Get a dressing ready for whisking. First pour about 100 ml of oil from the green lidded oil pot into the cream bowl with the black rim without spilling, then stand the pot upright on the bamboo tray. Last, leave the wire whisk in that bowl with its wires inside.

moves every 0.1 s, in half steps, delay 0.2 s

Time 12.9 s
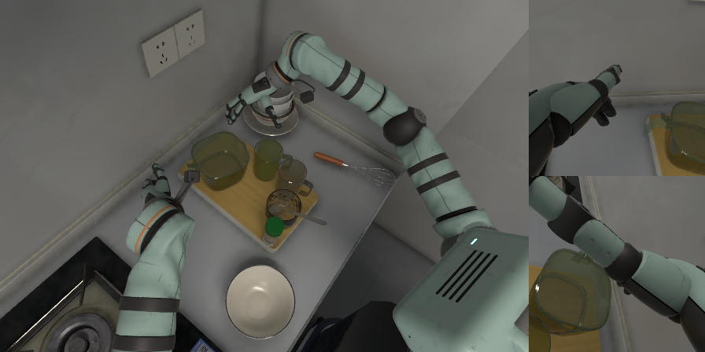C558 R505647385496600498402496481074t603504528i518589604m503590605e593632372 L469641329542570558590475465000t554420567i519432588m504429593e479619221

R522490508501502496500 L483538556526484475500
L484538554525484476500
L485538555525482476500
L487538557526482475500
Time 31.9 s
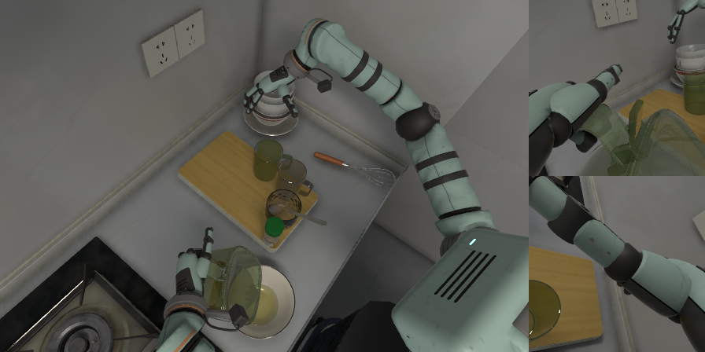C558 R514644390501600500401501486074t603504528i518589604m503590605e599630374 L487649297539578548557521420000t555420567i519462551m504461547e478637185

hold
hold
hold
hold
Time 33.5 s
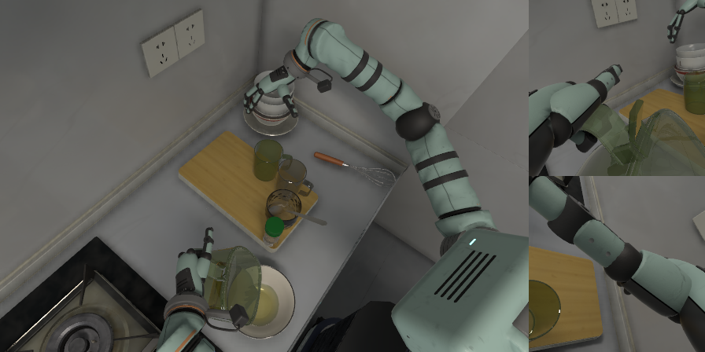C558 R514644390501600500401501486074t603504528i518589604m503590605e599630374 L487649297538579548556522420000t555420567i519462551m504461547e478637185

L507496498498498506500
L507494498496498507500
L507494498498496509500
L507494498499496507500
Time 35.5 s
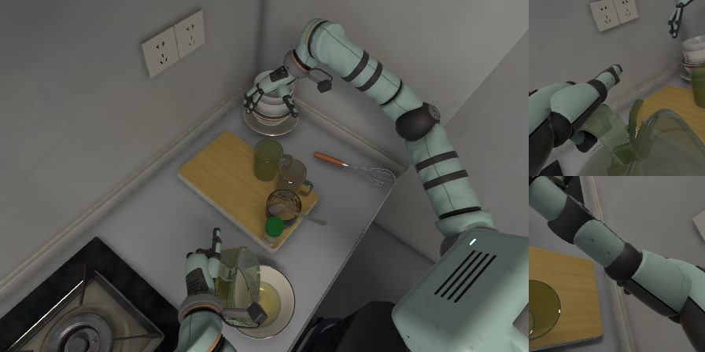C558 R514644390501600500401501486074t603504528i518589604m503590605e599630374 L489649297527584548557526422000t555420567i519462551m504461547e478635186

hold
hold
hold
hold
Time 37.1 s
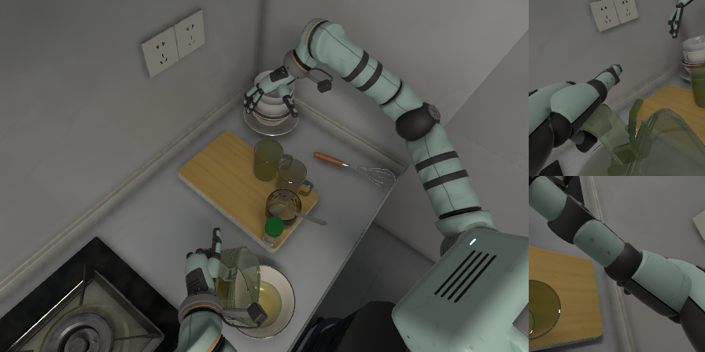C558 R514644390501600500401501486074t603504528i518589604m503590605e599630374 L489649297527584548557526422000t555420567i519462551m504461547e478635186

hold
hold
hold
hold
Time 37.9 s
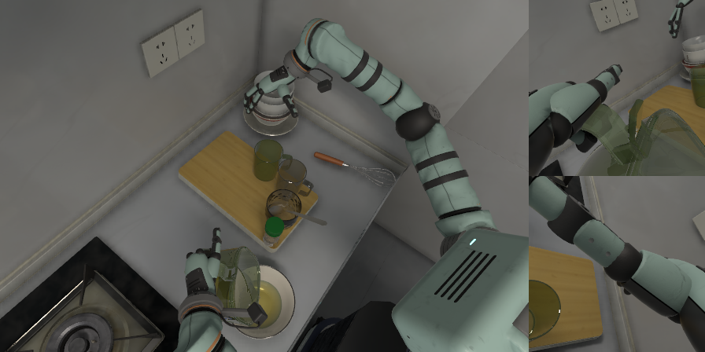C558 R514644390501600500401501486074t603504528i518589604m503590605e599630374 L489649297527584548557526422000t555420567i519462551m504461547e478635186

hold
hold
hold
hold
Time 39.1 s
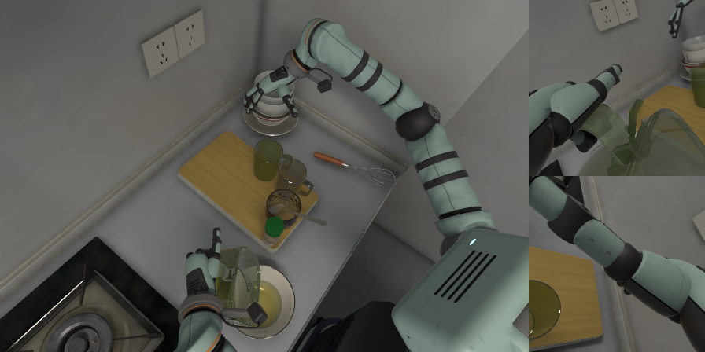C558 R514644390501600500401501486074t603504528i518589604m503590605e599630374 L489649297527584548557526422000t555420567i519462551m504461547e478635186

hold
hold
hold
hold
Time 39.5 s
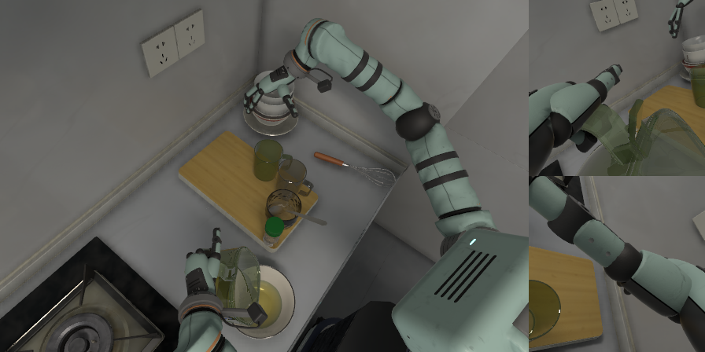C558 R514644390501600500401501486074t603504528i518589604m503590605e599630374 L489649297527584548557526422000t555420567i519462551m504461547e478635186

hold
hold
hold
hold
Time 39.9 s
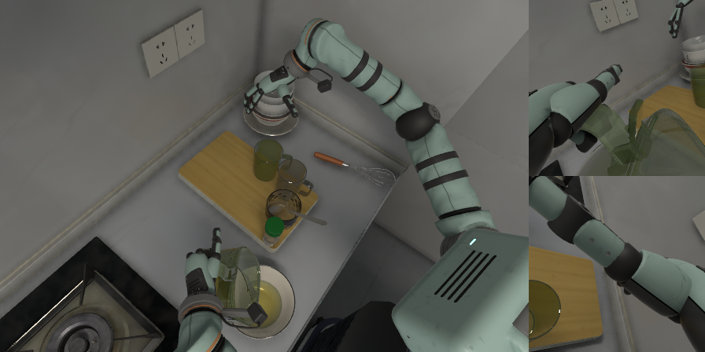C558 R514644390501600500401501486074t603504528i518589604m503590605e599630374 L489649297527584548557526422000t555420567i519462551m504461547e478635186

hold
hold
hold
hold
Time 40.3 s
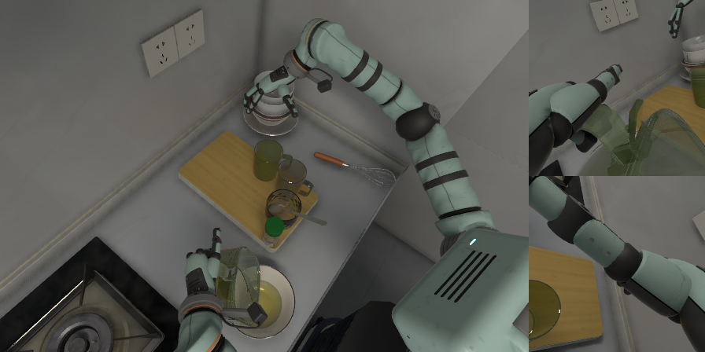C558 R514644390501600500401501486074t603504528i518589604m503590605e599630374 L489649297527584548557526422000t555420567i519462551m504461547e478635186

hold
hold
hold
hold
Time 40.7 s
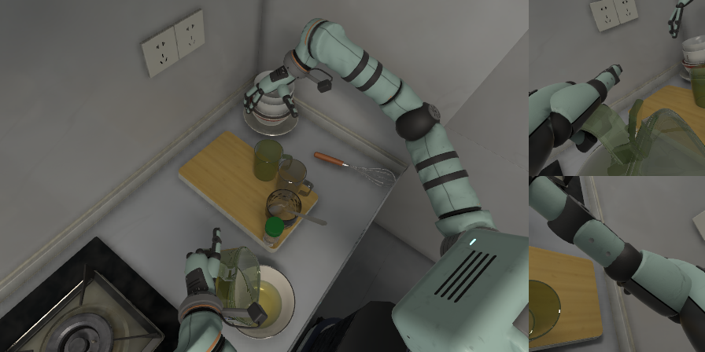C558 R514644390501600500401501486074t603504528i518589604m503590605e599630374 L489649297527584548557526422000t555420567i519462551m504461547e478635186

hold
hold
hold
hold
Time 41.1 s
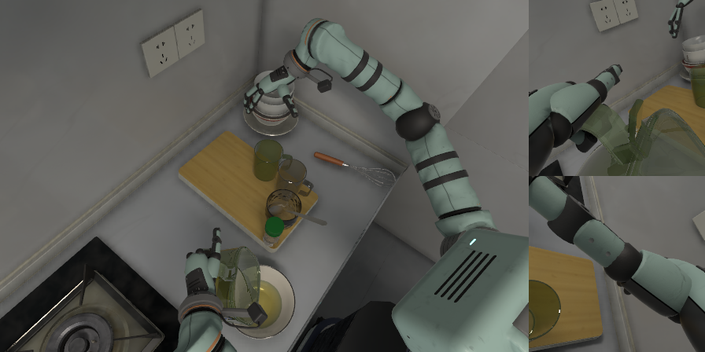C558 R514644390501600500401501486074t603504528i518589604m503590605e599630374 L489649297527584548557526422000t555420567i519462551m504461547e478635186

hold
hold
hold
L498496499498500496500
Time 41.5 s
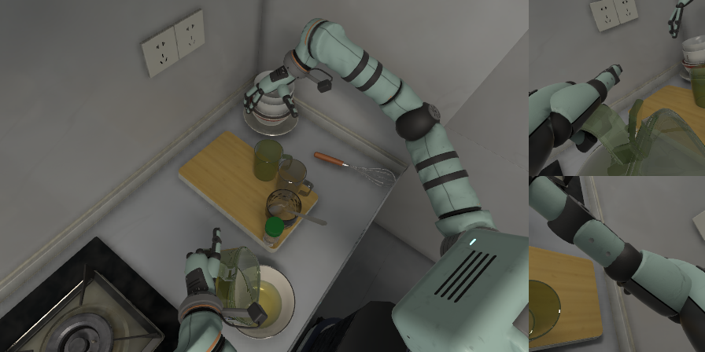C558 R514644390501600500401501486074t603504528i518589604m503590605e599630374 L489649297527584548557526422000t555420567i519462551m504461547e478635186

L496496499498500490500
L489498501498500483500
L483500502496500476500
L479502501496500471500
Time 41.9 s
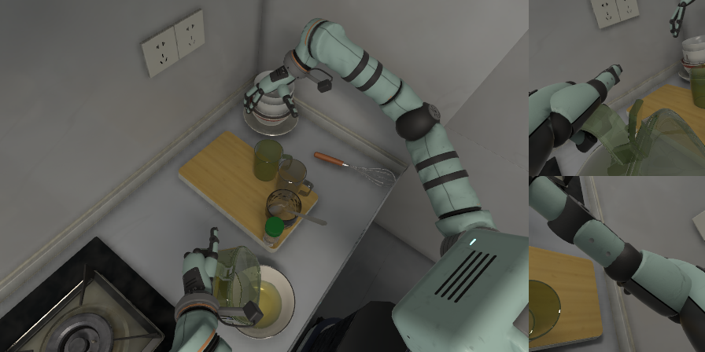C558 R514644390501600500401501486074t603504528i518589604m503590605e599630374 L488649297531583547559522422000t555420567i519462551m504461547e478635186

L476504501494500466500
L476506501494500464500
L477508502494500464500
L483512502495500465500
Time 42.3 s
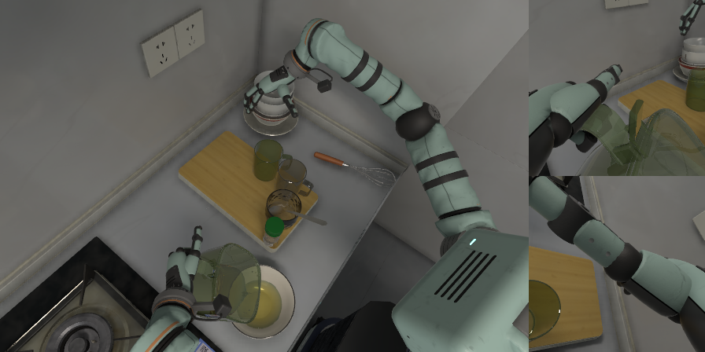C558 R514644390501600500401501486074t603504528i518589604m503590605e599630374 L483650298550575544562505421000t555420567i519462551m504461547e477637187

L486514501495498465500
L487518500494498464500
L490520502494500464500
L494522511495496465500
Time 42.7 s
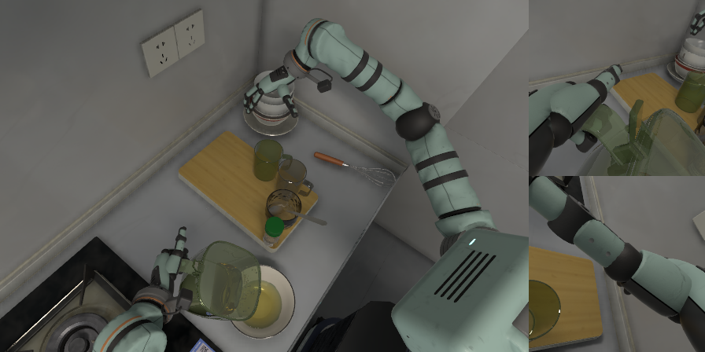C558 R514644390501600500401501486074t603504528i518589604m503590605e599630374 L480654298568560542561485422000t555420567i519462551m504461547e476641189

L495520522498492467500
L494518542500486472500
L493518562499480476500
L494514580502474478500
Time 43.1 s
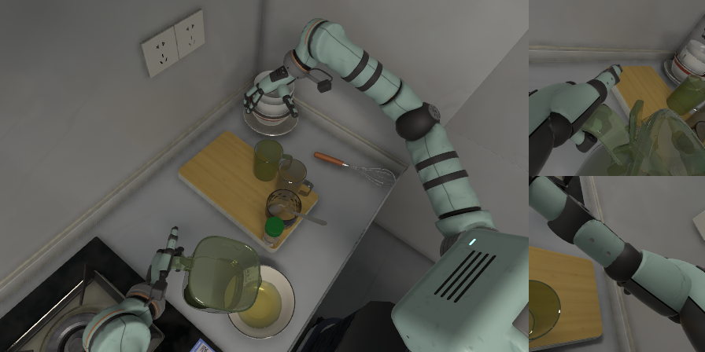C558 R513644390501600500401501486074t603504528i518589604m503590605e599630374 L478658302580541544558468425000t555420567i519462551m504461547e474647193

L495512591502468481500
L498512594502466481500
L498512594504466483500
L502512592503466484500
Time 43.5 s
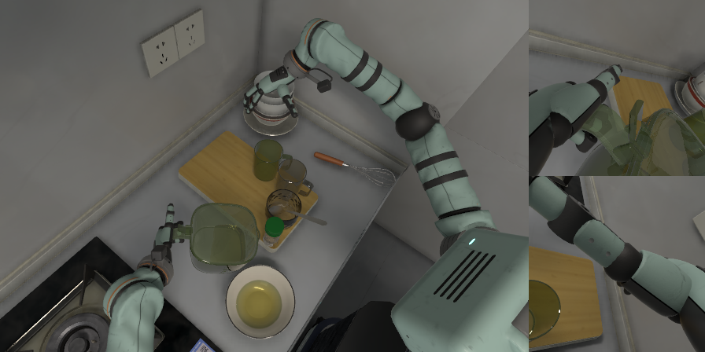C558 R513644390501600500401501486074t603504528i518589604m503590605e599630374 L476662321576528559565458437000t555420567i519462551m504461547e473650205

L507512589503466484500e509476577
L516514581503466487500
L527516568502470491500
L529518550501476496500
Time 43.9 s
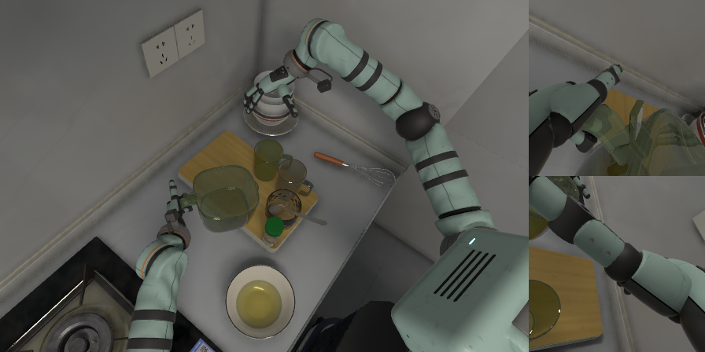C558 R514644390501600500401501486074t603504528i518589604m503590605e599630374 L476666342562518576572450453000t555420567i519462551m504461547e474648221

L527516533501482498500
L519512515
L507508504
L504502498501498498500
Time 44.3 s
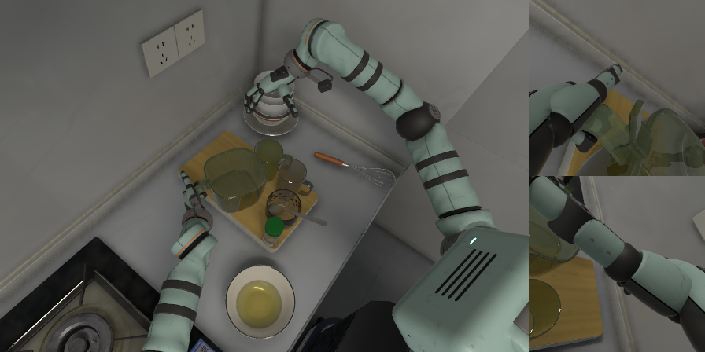C558 R514644390501600500401501486074t603504528i518589604m503590605e599630374 L481672353550516585577448464000t555420567i519462551m504461547e476647233

hold
hold
hold
hold
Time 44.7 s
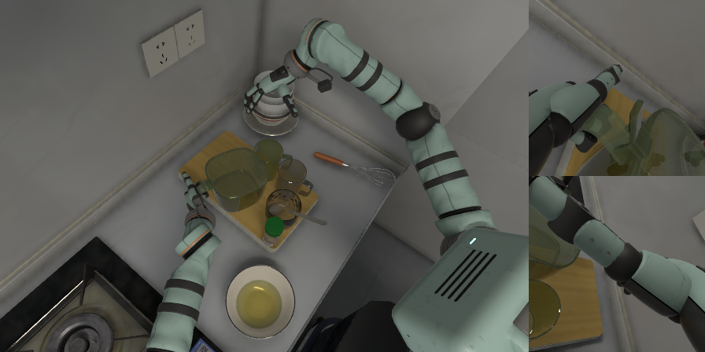C558 R514644390501600500401501486074t603504528i518589604m503590605e599630374 L481672353550515585578448464000t555420567i519462551m504461547e477649233

hold
hold
L502496494
hold
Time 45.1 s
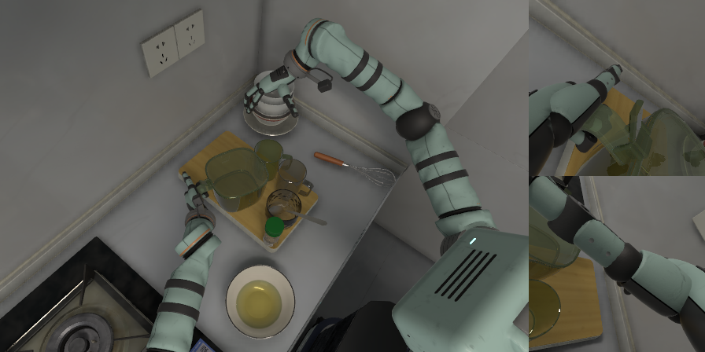C558 R514644390501600500401501486074t603504528i518589604m503590605e599630374 L481672353550515585578448464000t555420567i519462551m504461547e477649233

hold
hold
L504502498
L504508498503500500500
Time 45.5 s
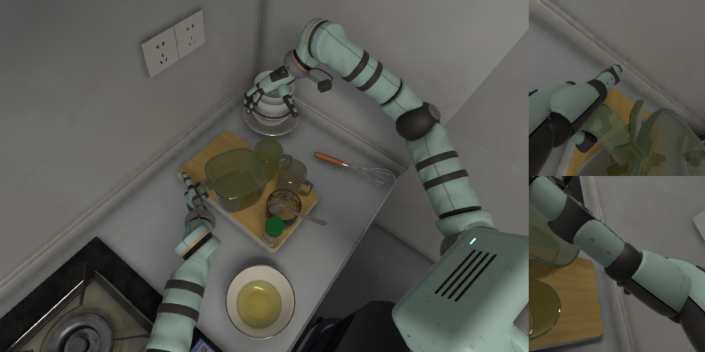C558 R514644390501600500401501486074t603504528i518589604m503590605e599630374 L481672353550515586578448464000t555420567i519462551m504461547e476649233

L504516498506500502500
L504522498506500502500
L506524499506500502500
L506524499e507546504
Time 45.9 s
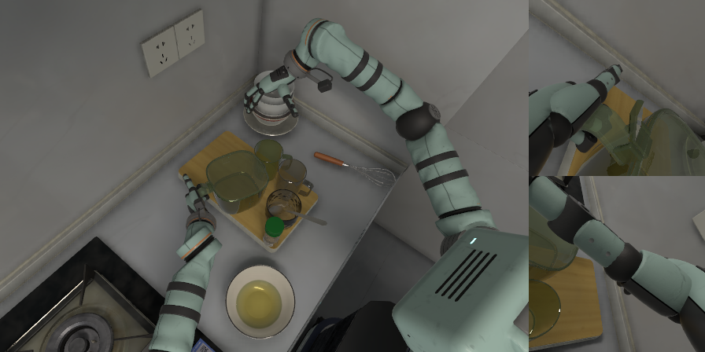C558 R514644390501600500401501486074t603504528i518589604m503590605e599630374 L481676353549514586578450463000t555420567i519462551m504461547e477652233

L504520498503500500500e507538504
L504514498503500500500e506522505
L503510497
L503508497
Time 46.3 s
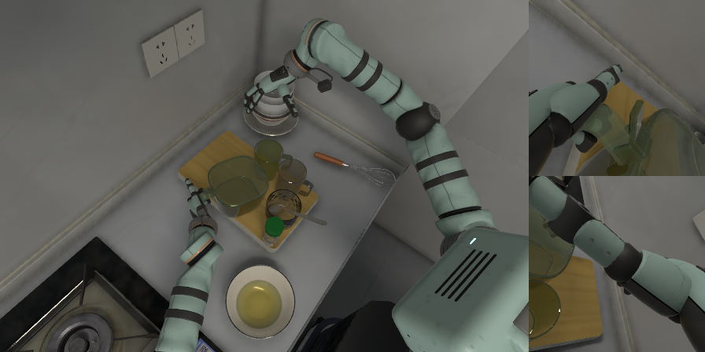C558 R514644390501600500401501486074t603504528i518589604m503590605e599630374 L482681354549512586579452462000t555420567i519462551m504461547e478661233

L503504497
hold
L503498497
hold
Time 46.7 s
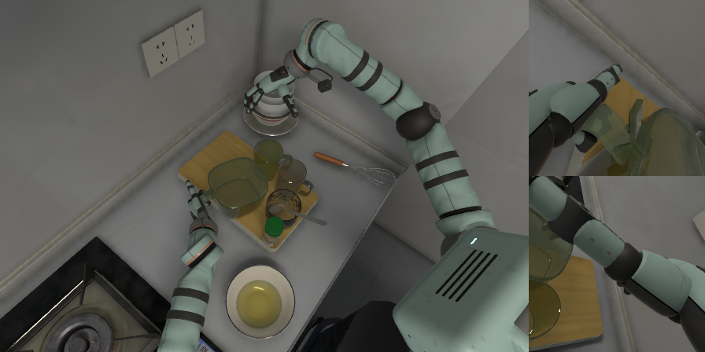C558 R514644390501600500401501486074t603504528i518589604m503590605e599630374 L482683354549512586579452461000t555420567i519463551m504461547e478663233

hold
L501500498i500499498m501499499
Li500498514m501501516
Li500481533m500487537
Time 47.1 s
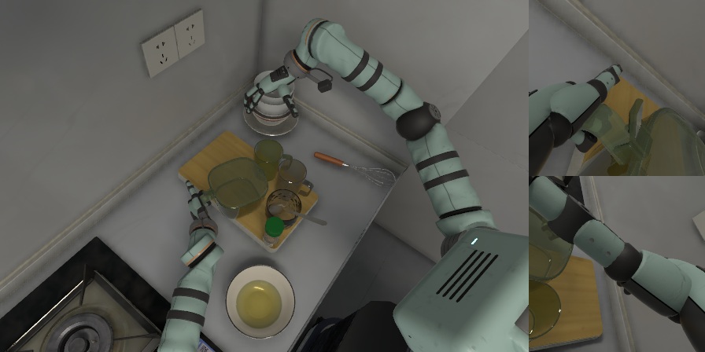C558 R514644390501600500401501486074t603504528i518589604m503590605e599630374 L482683354549512586579452462000t555420567i519463551m504461547e478663233

Lt499500500i500473534m500469543
L503496497502500501500
L503496497i501485507m500478512
Li501492502m500490503
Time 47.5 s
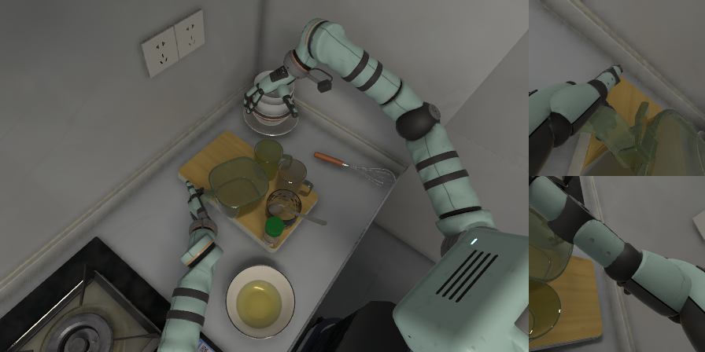C558 R514644390501600500401501486074t603504528i518589604m503590605e599630374 L481684354549512586579452461000t554420567i519441586m504439591e478663233

Lm500496501
hold
Li500499500
hold
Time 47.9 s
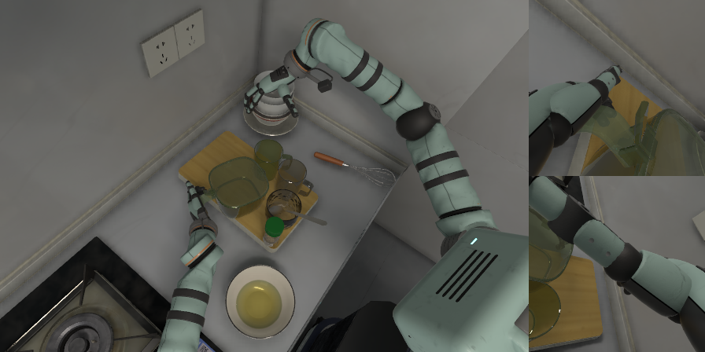C558 R514644390501600500401501486074t603504528i518589604m503590605e599630374 L481684354549512586579453461000t554420567i520433588m504430593e478663233

hold
hold
Lt500499500
hold
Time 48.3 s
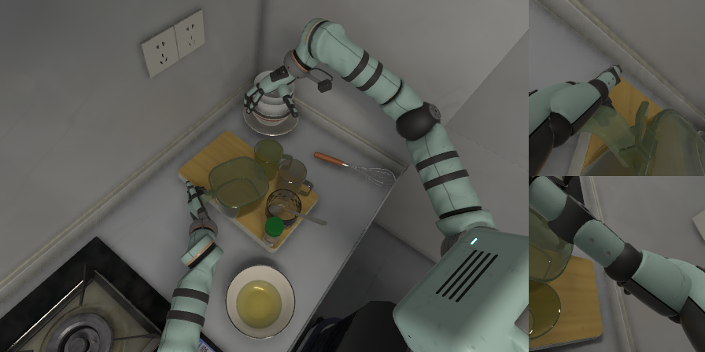C558 R514644390501600500401501486074t603504528i518589604m503590605e599630374 L481684354549512586579453461000t554420567i520433588m504430593e478663233

hold
Lt500500501
hold
Lt501501501
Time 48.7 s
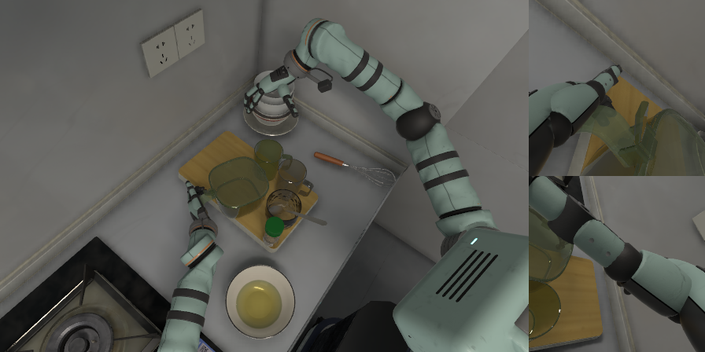C558 R514644390501600500401501486074t603504528i518589604m503590605e599630374 L481684354549512586579453461000t554419567i520433588m504430593e478663233

Lt500501500
Lt499500500
Lt501501500
L501496496498498499500t500500499
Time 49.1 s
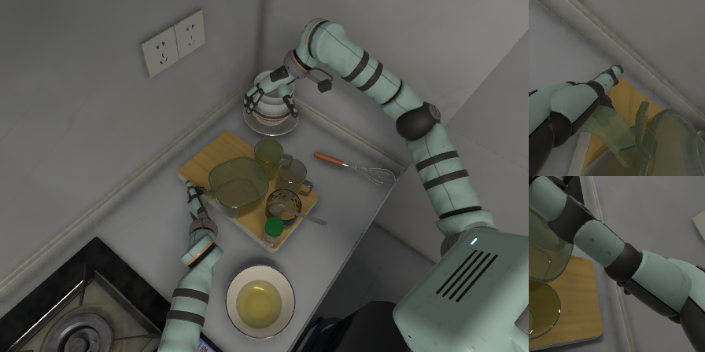C558 R514644390501600500401501486074t603504528i518589604m503590605e599630374 L481684354549512586579453461000t554420568i520433588m504430593e478663233

L501496493498498496500
L496494489499498494500
L490490484498498493500
L485486480498498493500
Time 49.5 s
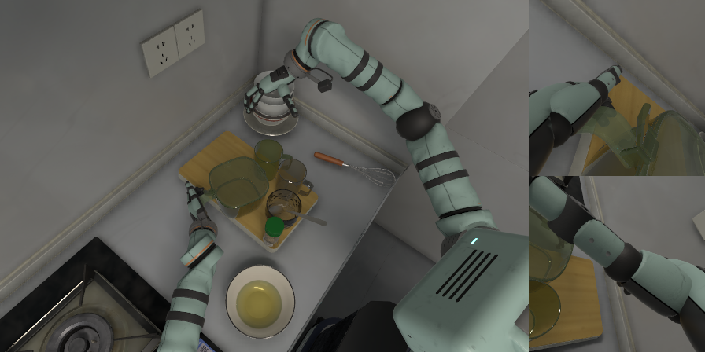C558 R514644390501600500401501486074t603504528i518589604m503590605e599630374 L481684353549512586579451462000t554420567i520433588m504430593e478663233

L482478480
L477466481500500497500
L476454482
L478438482e492438491
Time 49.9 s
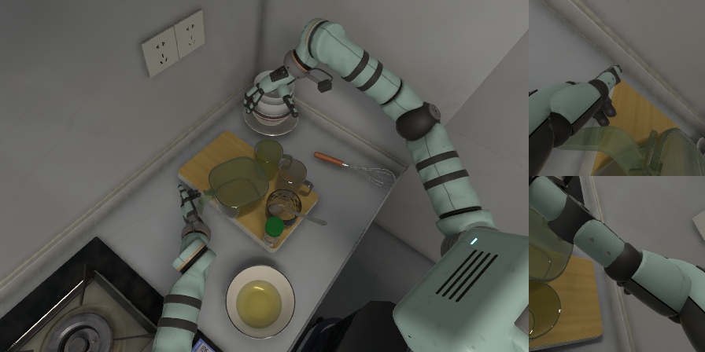C558 R514644390501600500401501486074t603504528i518589604m503590605e599630374 L477680350548511587577447464000t554420567i520433588m504430593e476660229

L481420485
L485416487
L490418490
L496432492
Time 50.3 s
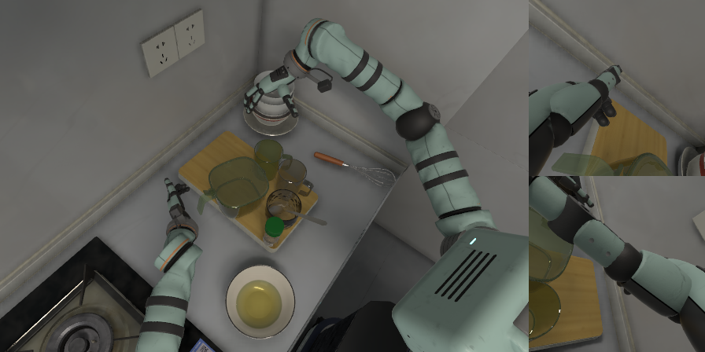C558 R514644390501600500401501486074t603504528i518589604m503590605e599630374 L472666347548510587577447464000t554420567i520433588m504430593e475647226

L497452495
L498472496
hold
hold
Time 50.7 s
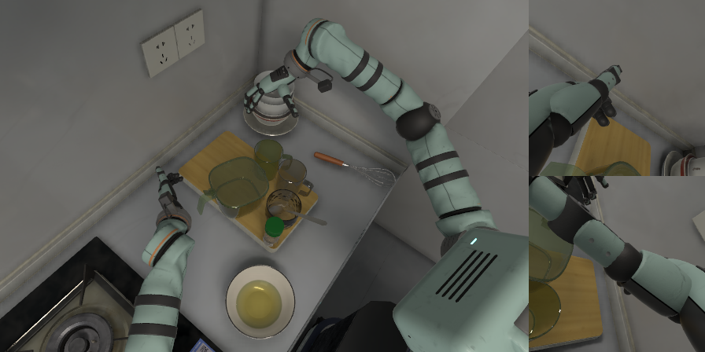C558 R514644390501600500401501486074t603504528i518589604m503590605e599630374 L470654346548511587576447464000t554420567i520433588m504430593e475639225

hold
Lt502502502i500499502
Lt510517512i499495510m500497503
Lt506544528i499487516m500494506
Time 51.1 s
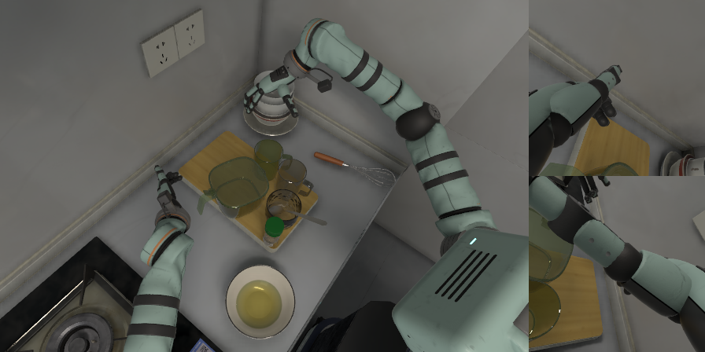C558 R514644390501600500401501486074t603504528i518589604m503590605e599630374 L470653345548511587577447464000t554420567i520432589m504430593e475638225

Lt482567535i498484513m499485510
Lt453573525i499488506m499485508
Lt457552511m500491504
Lt470529500i500496500m500495502
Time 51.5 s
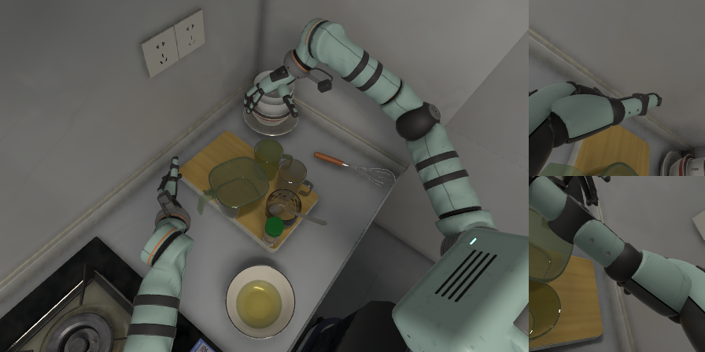C558 R514644390501600500401501486074t603504528i518589604m503590605e599630374 L470653345548511587577447464040t554470599i518416604m504418602e475638225

Lt487512497
hold
Lt497497501i500506501m500504500
L505498491497502503500t499490501i500512501m500510500
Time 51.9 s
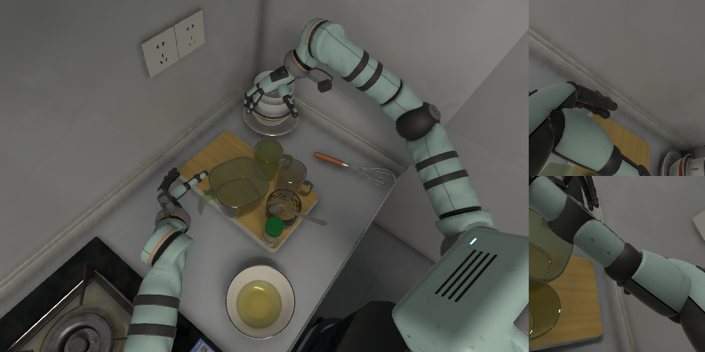C558 R514644390501600500401501486074t603504528i518589604m503590605e599630374 L470653345548511587577447464081t515510603i518411604m504410605e475638225

L510498482493506505500t499487501i500514501m500512500
L516500471489512507500t500489500i500512500m500512500
L521502462485518509500t500492500i500510500m500512500
L524506452481522513500i500504500m500507500
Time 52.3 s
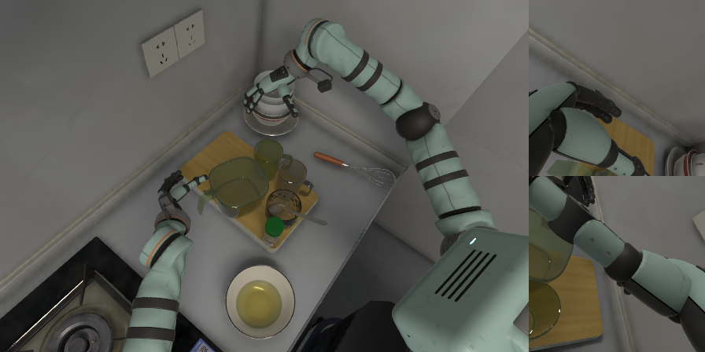C558 R514644390501600500401501486074t603504528i518589604m503590605e599630374 L472654342552516584577448463062t512499606i518426606m504423605e474637222

L529506446479524516500t500498498i500503500m500505500
L529506443478526518500t500501500i500501500m500501500
L530506445478526518500t500491500i500509499m500505499
L530506445479526519500t500498500i500501500m500502500
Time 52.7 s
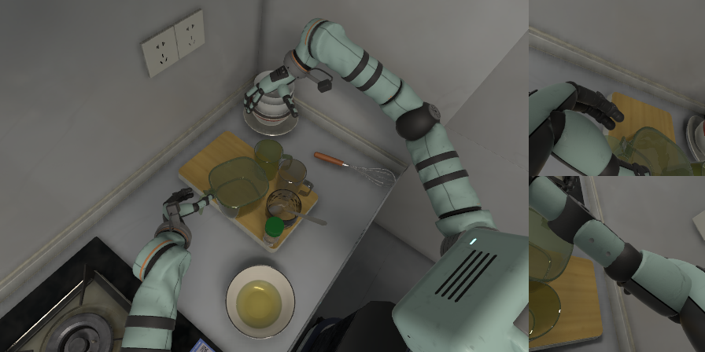C558 R514644390501600500401501486074t603504528i518589604m503590605e599630374 L477656331562535570576450457051t513494605i518431605m504430605e474635215

L530506445479528519500t500497500
L530508445481528520500t500499499
L531508443482526522500t500498500
L533508444482526522500t500499500
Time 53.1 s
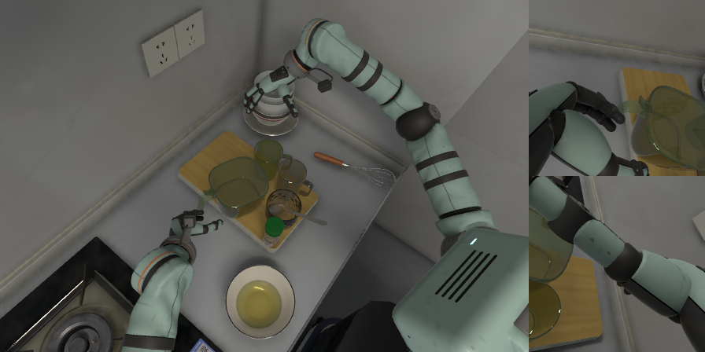C558 R514644390501600500401501486074t603504528i518589604m503590605e599630374 L484659318568553551574455450045t513490605i518433605m504432605e474632209

L532508446484526523500
L529508449485526524500
L528512450485526524500
L523522459488526524500e504490493
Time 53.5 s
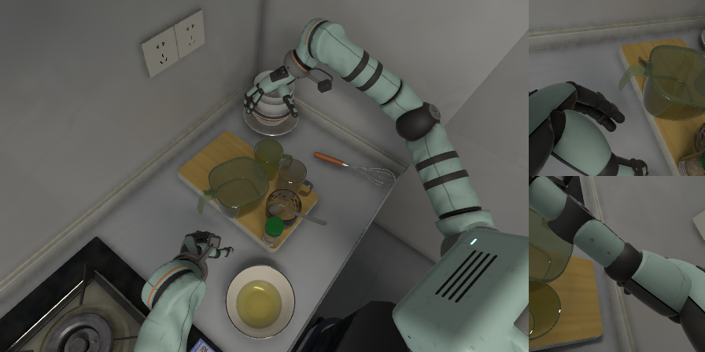C558 R514644390501600500401501486074t603504528i518589604m503590605e599630374 L490661307565568534571460442044t513489605i518433605m504432605e475630205

L519532471488526524500e500498503
L513536485489524522500
L507538495492520519500
L504528498496514515500
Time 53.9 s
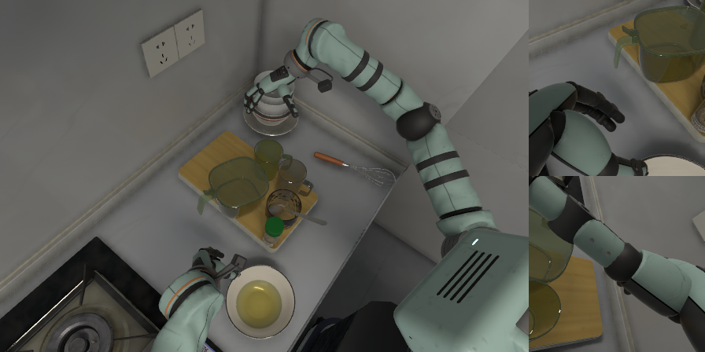C558 R514644390501600500401501486074t603504528i518589604m503590605e599630374 L494669299555583513565468431044t513489605i518433605m504432605e475629202

L504518498498508509500
L503506497499504504500
hold
hold
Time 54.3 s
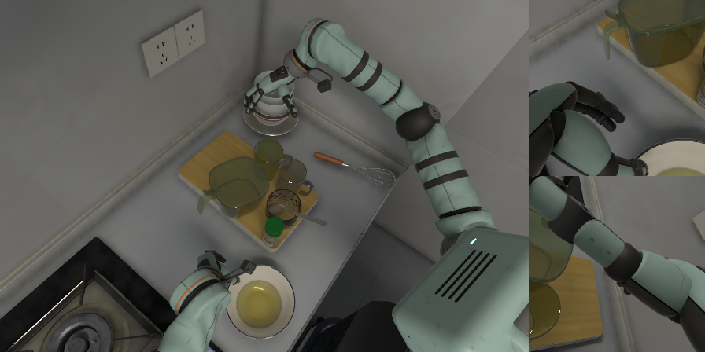C558 R514644390501600500401501486074t603504528i518589604m503590605e599630374 L494674299549587507562471427044t513489605i518433605m504432605e475630204

hold
L501498498
L501498498
L500498500
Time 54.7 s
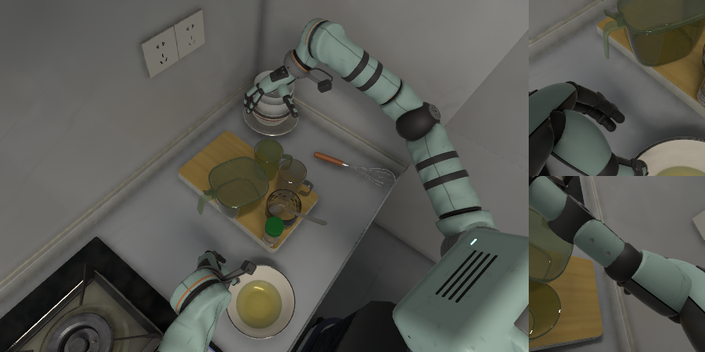C558 R514644390501600500401501486074t603504528i518589604m503590605e599630374 L494674299549587507562471427044t513489605i518433605m504432605e475630204

hold
hold
L501498498
hold
